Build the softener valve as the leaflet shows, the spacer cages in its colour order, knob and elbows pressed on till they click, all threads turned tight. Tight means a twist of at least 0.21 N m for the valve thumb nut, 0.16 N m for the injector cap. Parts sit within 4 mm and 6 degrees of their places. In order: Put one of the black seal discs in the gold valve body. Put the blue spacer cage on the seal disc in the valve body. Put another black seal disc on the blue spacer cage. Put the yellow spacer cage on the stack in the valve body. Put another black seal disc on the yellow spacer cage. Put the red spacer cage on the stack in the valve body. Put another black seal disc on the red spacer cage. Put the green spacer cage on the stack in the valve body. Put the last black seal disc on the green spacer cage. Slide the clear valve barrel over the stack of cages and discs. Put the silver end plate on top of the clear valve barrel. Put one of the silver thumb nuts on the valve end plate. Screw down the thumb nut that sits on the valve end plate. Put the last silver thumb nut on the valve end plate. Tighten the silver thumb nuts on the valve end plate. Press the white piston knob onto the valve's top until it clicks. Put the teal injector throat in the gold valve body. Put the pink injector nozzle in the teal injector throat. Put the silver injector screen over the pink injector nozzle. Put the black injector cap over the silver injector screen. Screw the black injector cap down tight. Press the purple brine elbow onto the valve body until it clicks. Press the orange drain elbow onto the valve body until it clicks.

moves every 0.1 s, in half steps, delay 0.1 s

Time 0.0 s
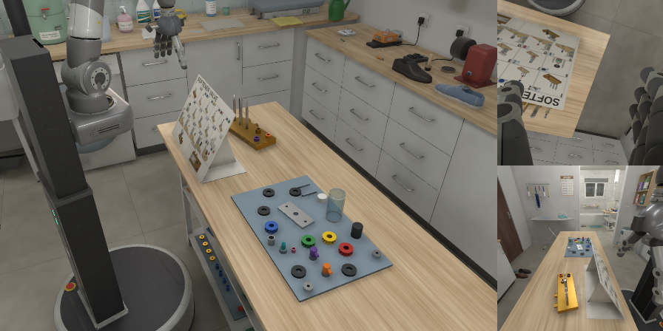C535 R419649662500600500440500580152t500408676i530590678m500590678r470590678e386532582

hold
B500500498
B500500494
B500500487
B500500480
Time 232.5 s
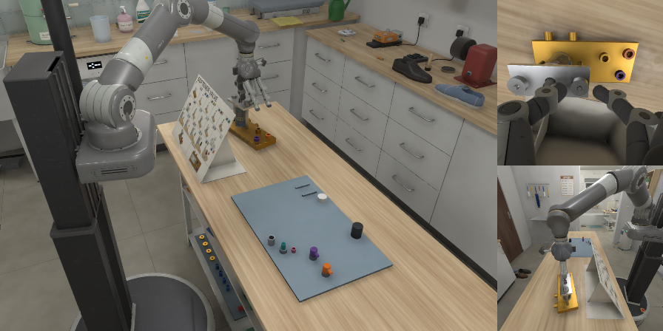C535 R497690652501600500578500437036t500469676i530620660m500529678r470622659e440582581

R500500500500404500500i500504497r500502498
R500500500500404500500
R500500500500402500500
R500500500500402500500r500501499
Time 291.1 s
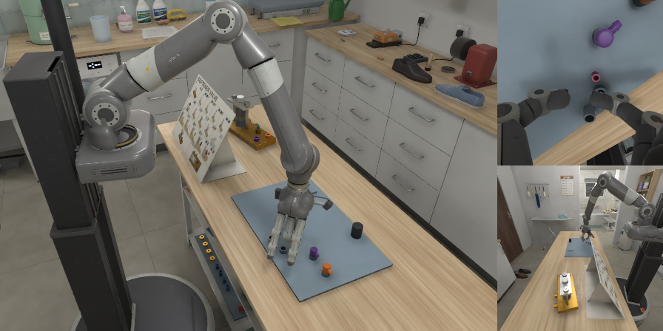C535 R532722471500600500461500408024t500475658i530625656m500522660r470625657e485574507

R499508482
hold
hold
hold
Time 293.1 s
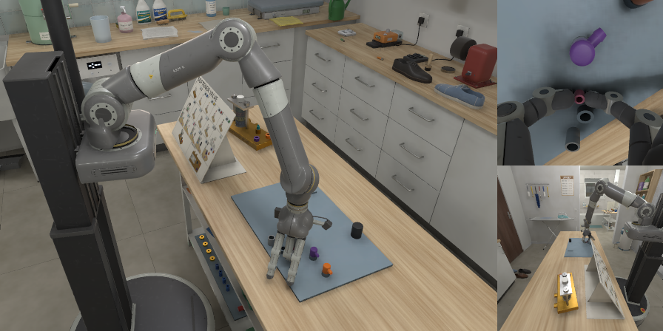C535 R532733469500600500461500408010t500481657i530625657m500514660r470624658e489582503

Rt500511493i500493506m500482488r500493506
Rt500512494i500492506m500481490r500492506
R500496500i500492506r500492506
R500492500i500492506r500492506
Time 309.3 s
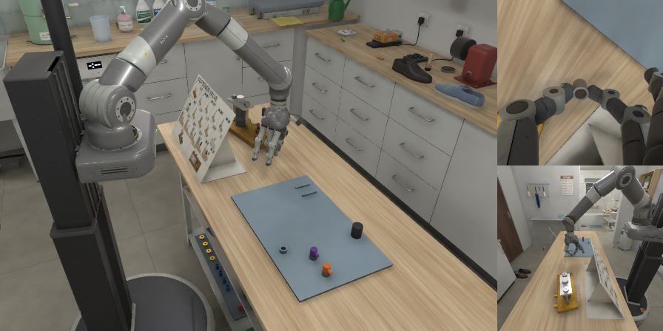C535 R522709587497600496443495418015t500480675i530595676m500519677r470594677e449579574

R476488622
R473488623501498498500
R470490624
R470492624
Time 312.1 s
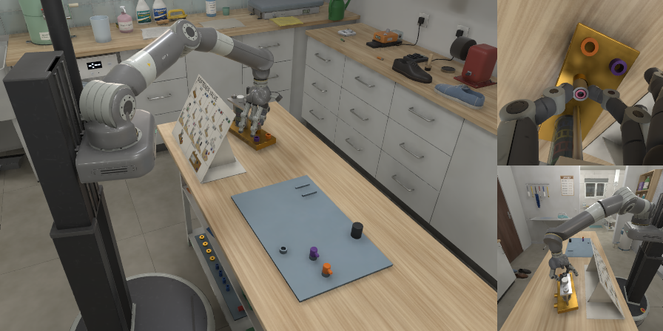C535 R509716644497600496445495417015t500480675i530595676m500519677r470594677e442607589

R499498497t500504499m500493498
Rt500499500m500501500
Rt500498500m500502500
Rt500497500m500503500
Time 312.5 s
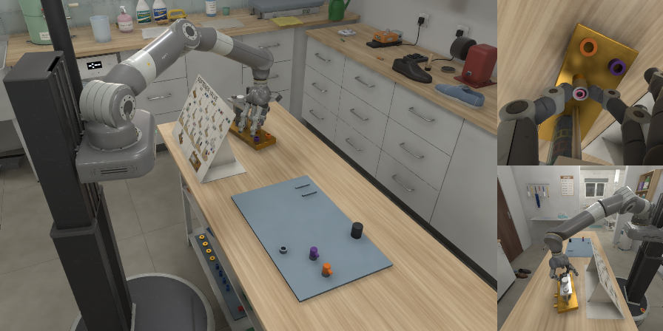C535 R509716643497600496445495417020t500478676i530595676m500521678r470594677e442606589

R502496501t500500499m500499500
R500478500t500496500i500502499m500504500r500502499
R502458496500498500500t500489500i500515492m500510500r500516491
R508446482500490500500i500517491r500517491
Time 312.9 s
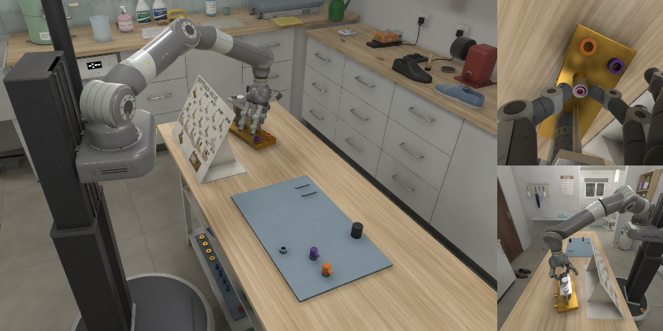C535 R510711643497600496445495416027t500474675i530598675m500525678r470598675e441603588

R519450460500482500500i500519488r500517490
R533462431500468500500t500496500i500516489r500516489
R546474404500452500500t500498500i500513490m500502500r500513490
R551484391499442502500m500501500r500509492
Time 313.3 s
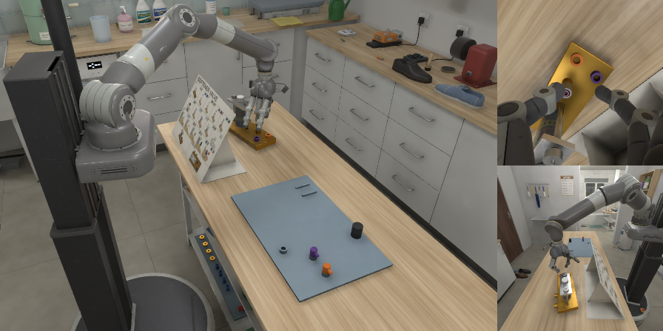C535 R516703629499600496468496405042t500466676i530621660m500532678r470620661e443590583

R550492389497438501500i500503497r500504496
R550500389498434499500i500504497r500504497
R550502389500428500500
R551504387500424500500i500503497
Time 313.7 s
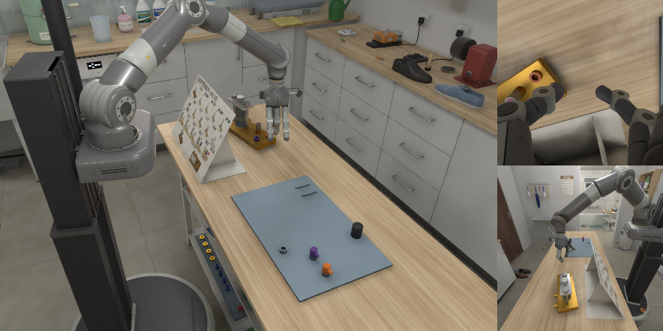C535 R528702604501600496519496402043t500466676i530623658m500532678r470623658e453579572

R553504388500420500500r500502499
R550506389500416500500
R550506389500414500500
R553504388500414500500
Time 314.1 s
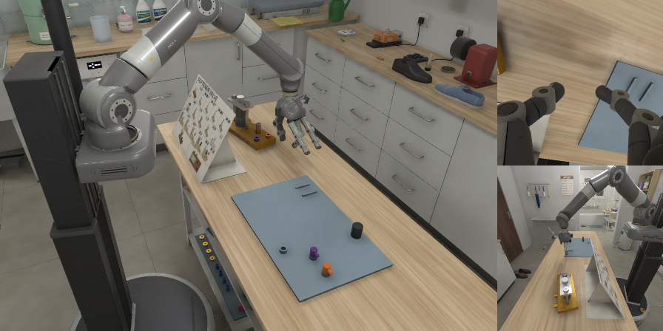C535 R540704580503600497574496433043t500466676i530625657m500532678r470625657e465573555

R553504388500414500500
R550504389500414500500
R550506389500414500500
R550506391500414500500
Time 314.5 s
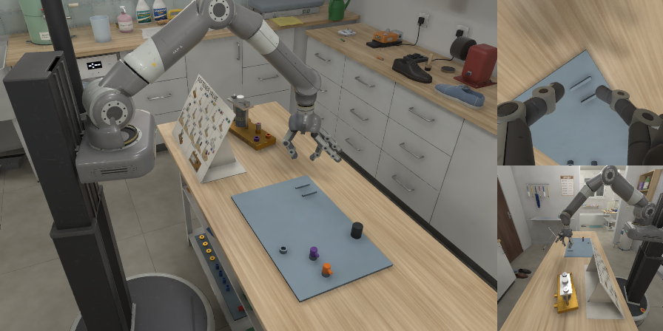C535 R551705555504600500600496494043t500466676i530625657m500532678r470624658e476571535

R551506393500416500500
R551506391500420500500
R550506389500420500500
R553506388500422500500
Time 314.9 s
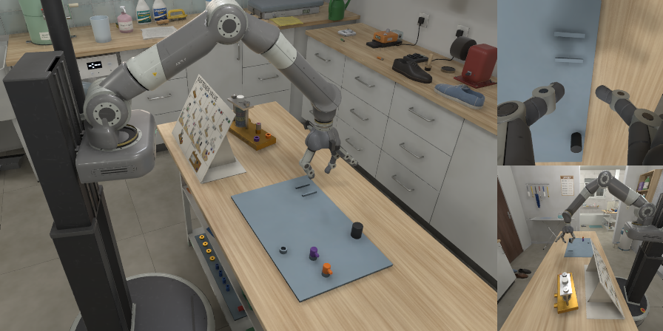C535 R563706531503600502583496555043t500466676i530625657m500532678r470624658e485575514

R553506388500426500500
R553508388500430500500
R551508387500434500500
R550510389500442500500
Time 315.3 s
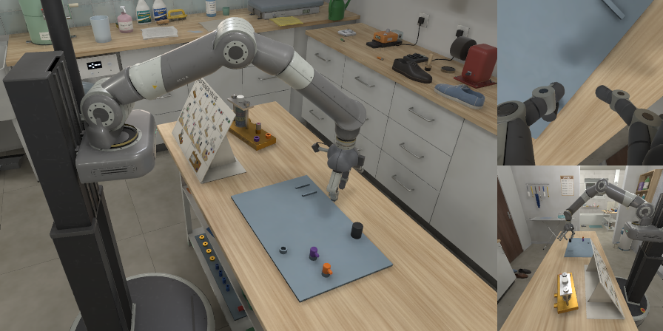C535 R574708506501600503542496591043t500466676i530625657m500532678r470624658e491585495

R550512395501448498500
R541518417499460497500
R527518440498476499500
R514512471498488499500
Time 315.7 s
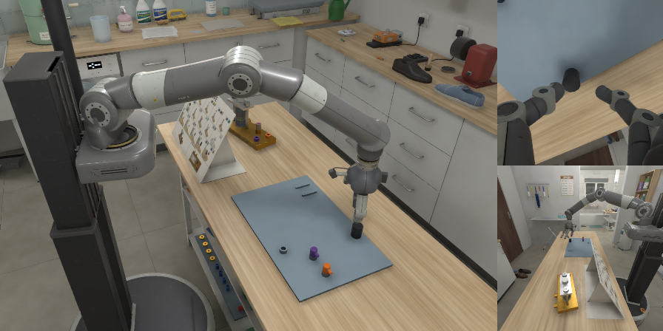C535 R583711487500600504513496599043t500466676i530625657m500532678r470624658e495598485

hold
hold
hold
hold
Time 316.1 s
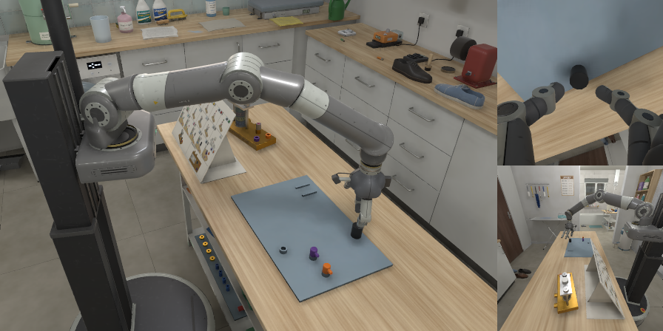C535 R584712486500600503511497599043t500466676i530625657m500532678r470624658e495599485

R500516500
R500530500
R500536500
R502532501
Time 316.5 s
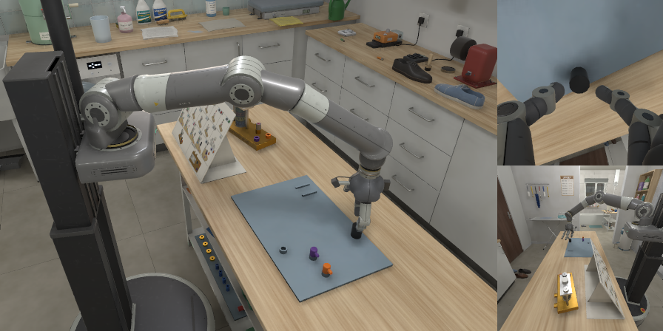C535 R584717486500600503511497599043t500466676i530625657m500532678r470624658e496603485

R499530502
R500524500
R500516500
hold
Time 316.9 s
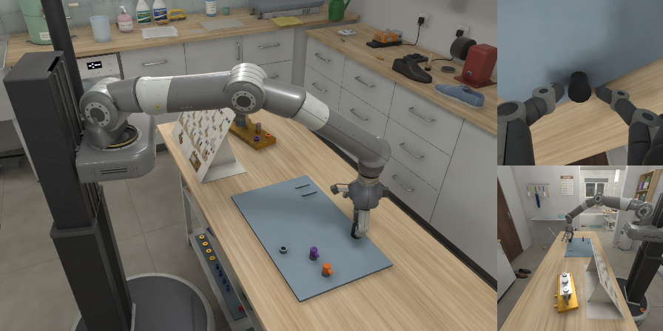C535 R584722486500600503511497599043t500466676i530625657m500532678r470624658e497607485

hold
Rt500504500m500496500
Rm500495500
Rt500504500m500495500
Rt500504500m500495500
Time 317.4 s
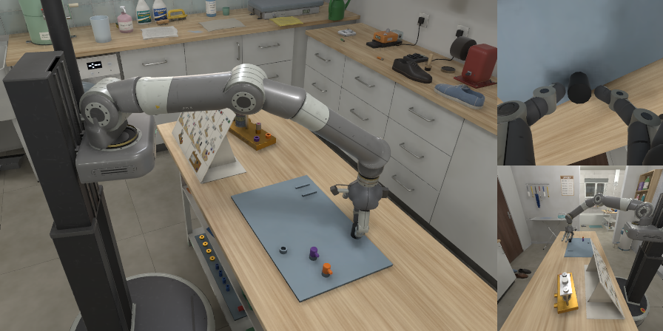C535 R584722487500600503511497599037t500469676i530625657m500529678r470624658e496607485

Rt500504500m500495500
Rt500504500m500495500
Rt500499500m500499500
Rt500506498i500497502m500489496r500499500
Rt500513496i500493506m500479492r500496504
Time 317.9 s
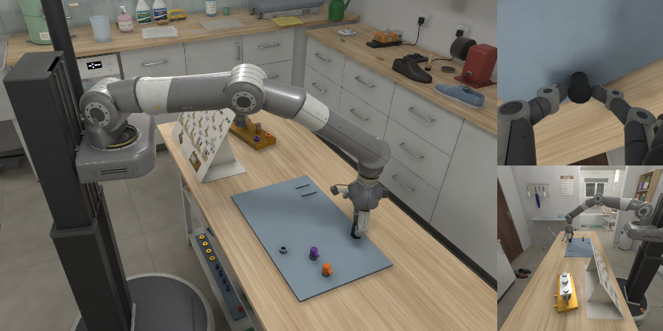C535 R584722487500600503511497599031t500471676i530624657m500525678r470624658e496607485

Rt500519493i500493506m500472488r500492506
R498498499i500492506m500474489r500492506
R500486500t500519493i500492506m500473489r500492506
R500472500t500518494i500492506r500492505
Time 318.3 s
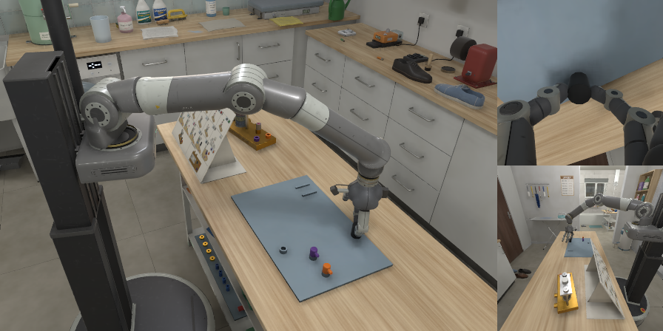C535 R584722487500600503511497599026t500473675i530616664m500523677r470614665e496606485

R500466500i500492505r500492505
R498470499i500492505r500492505
R500482500502500501500i500492505r500492505
Ri500492505r500493504
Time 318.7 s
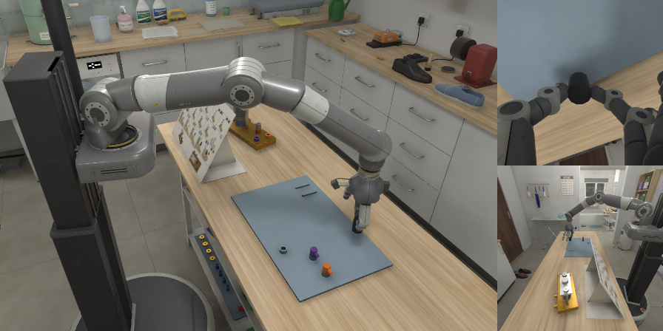C535 R584715486501600503511497599026t500473675i530606670m500523677r470605671e495602485

Ri500492504
hold
R498500504i500496502r500498501
R494498526i500497501r500498501
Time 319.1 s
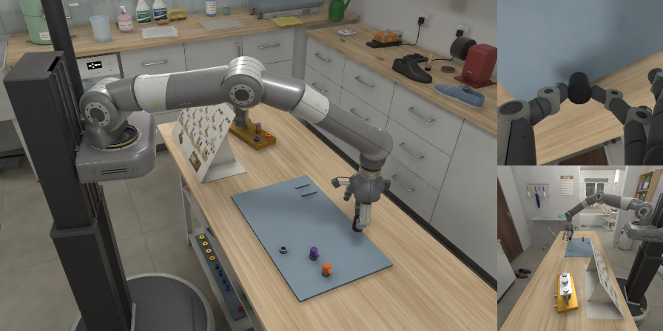C535 R584715487500600504511496599026t500473675i530597675m500523677r470599675e495602485

R486494555
R479490587
R475488609
R472488616
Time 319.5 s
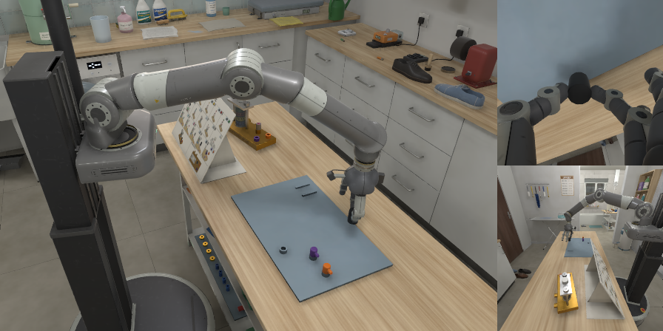C535 R580714501500600504511496599026t500473675i530595676m500523677r470598675e494595493

R471488618
R471488618
R471488618
R468490619500498500500
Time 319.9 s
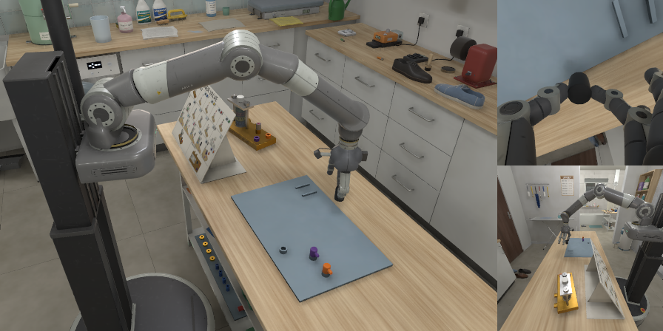C535 R574711527501600504511496599026t500473675i530595676m500523677r470598675e492588506

R466488620
R462488618
R459488615
R455488614
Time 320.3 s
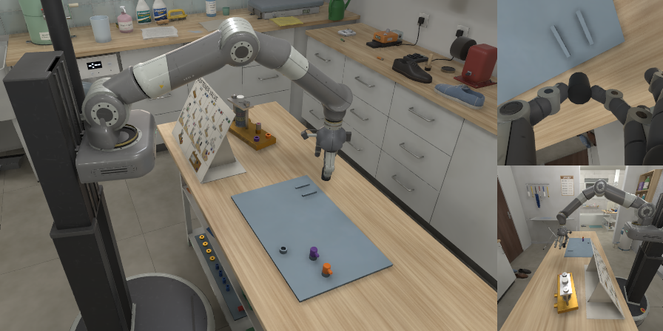C535 R565709556501600504510496599026t500473675i530595676m500523677r470598675e489585520

R452488612
R448488610502498501500
R446488610
R442488608
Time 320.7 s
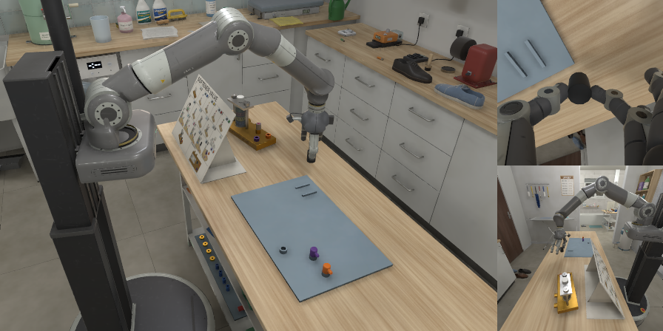C535 R555706578501600504510496599026t500473675i530595676m500523677r470598675e484582532

R437488606
R434488602
R432490602
R430490601500498500500
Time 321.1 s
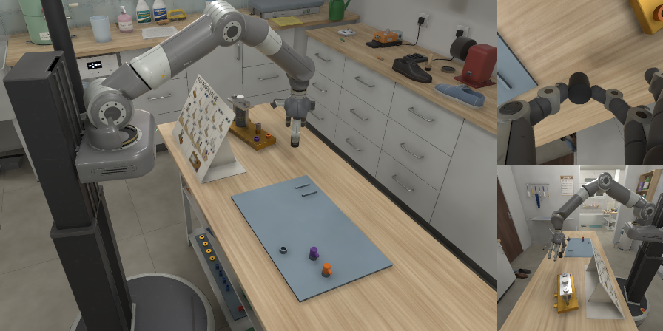C535 R540704601501600504510496599026t500473675i530595676m500523677r470598675e478581545

R428488600
R427488598
R427490598
R427494598
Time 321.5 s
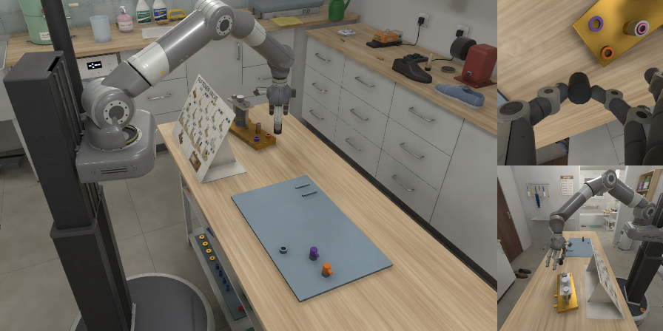C535 R524702623501600504509496600026t500473675i530595676m500523677r470598675e470581557

R431498593
R446504573
R462506549
R481506525
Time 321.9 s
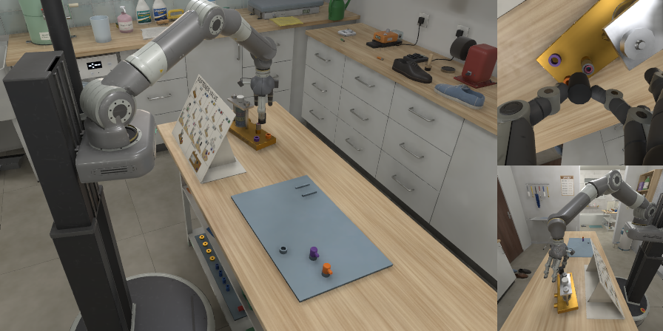C535 R511702642501600504509496600026t500473675i530595676m500523677r470598675e463585566

hold
hold
hold
R500506500
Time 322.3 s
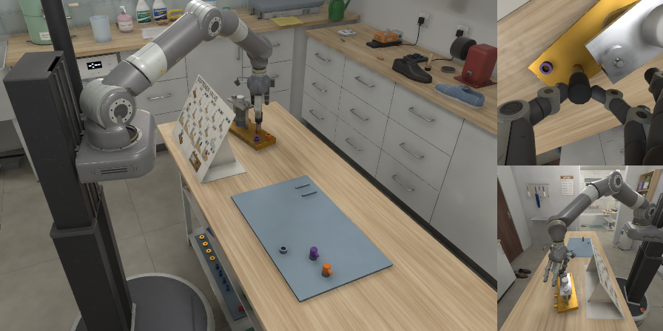C535 R509702643501600504509496600026t500473675i530595676m500523677r470598675e463586567

R500516500
R501522498
R501518498
R500510500
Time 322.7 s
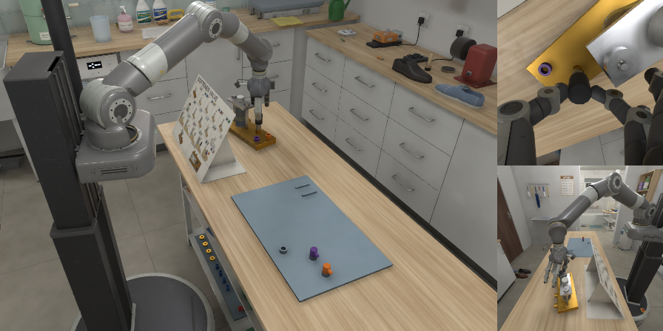C535 R509706643500600504509496600026t500473675i530595676m500523677r470598675e464588568

R500502500
hold
hold
R500514500
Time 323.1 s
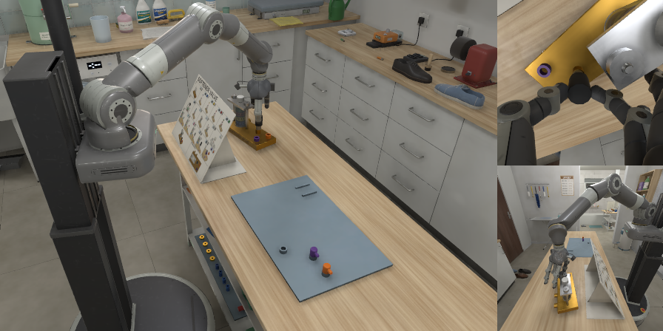C535 R509707643501600504509496600026t500473675i530595676m500523677r470598675e464588568

R500528500
R498532499
R498528499
R501516498
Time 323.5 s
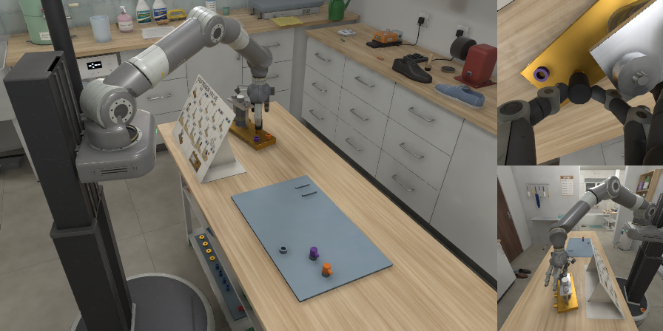C535 R509713643500600504509496600026t500473675i530595676m500523677r470598675e465592569

hold
R503502499
hold
R503502499500508500500t500517494m500475490r500499500
R503502497500542500500t500514495m500478492
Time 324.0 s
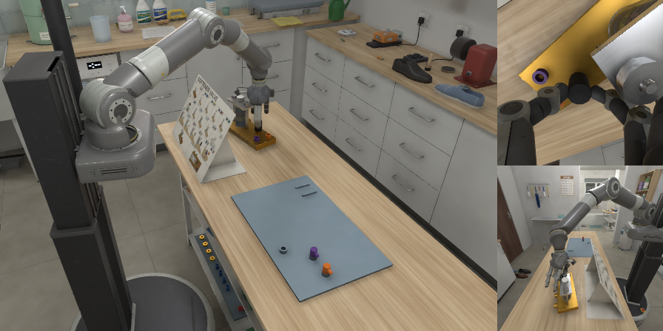C535 R509713643500600504510496599026t500473675i530595676m500523677r470598675e465593569

R503502497500582500500t500512496m500482494r500498500
R503502499500600500500t500511497m500483495r500498501
R503502499500606500500m500484495
R503502497500608500500t500510497m500485495
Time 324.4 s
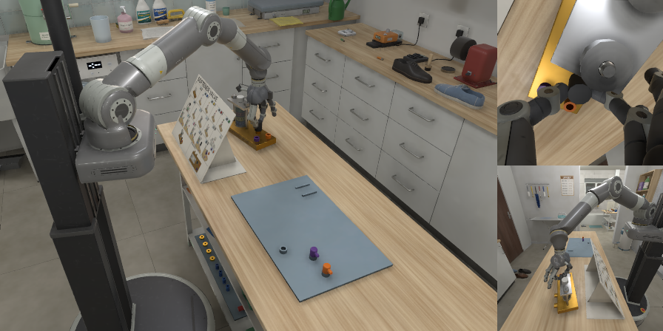C535 R509713643502600503565496576027t500473675i530595676m500523678r470596676e459591573

R503502497499600502500t500508498m500488496
R503502499500564500500t500503499m500495499
R502502496498516499500t500499500m500501500r500501500
R501502498497464503500t500498500m500502500
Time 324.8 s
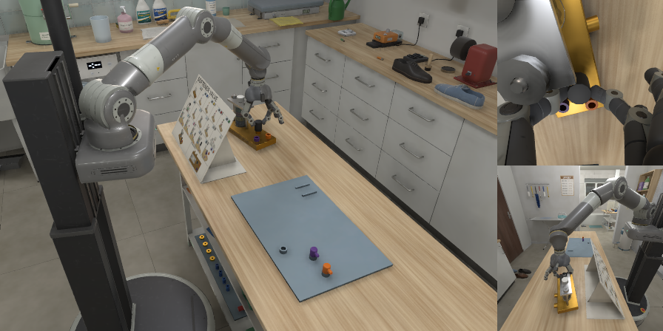C535 R509713643503600501596496527028t500472675i530595676m500524678r470595676e456592576

R502502501498424506500t500497500m500503500
R501500503498406506500m500502500
R500500500499400502500m500502500r500499500
R499500502500396500500i500505497m500503500r500505497
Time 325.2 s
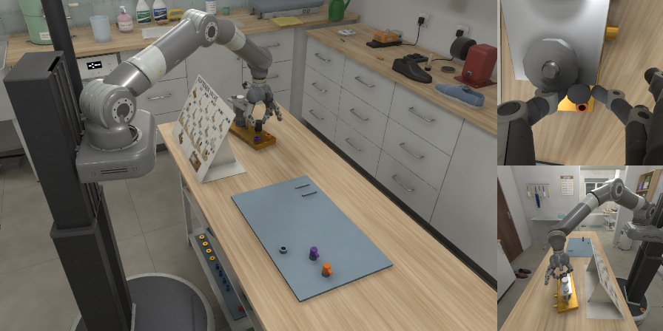C535 R509714643500600500566500575034t500469675i530595676m500527678r470596676e461595573

R498498499500398500500t500501500i500529482m500499500r500526483
R500498500500430500500t500504500i500529481m500496500r500529481
R500500500
R500500500500500500500t500504500
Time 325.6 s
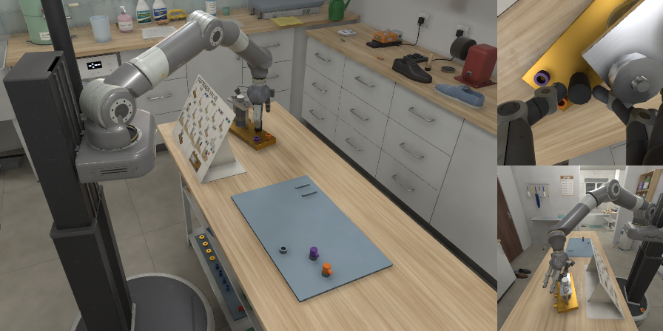C535 R509714643500600500510500600032t500470675i530621660m500526678r470620661e464595571

R500500500500506500500t500501500i500504497m500498499r500502498
R500500500500506500500t500504499i500502498m500492498r500499501
R500500500500508500500t500508498i500497502m500487496r500495504
R500500500500536500500t500508497i500492506m500486495r500491507
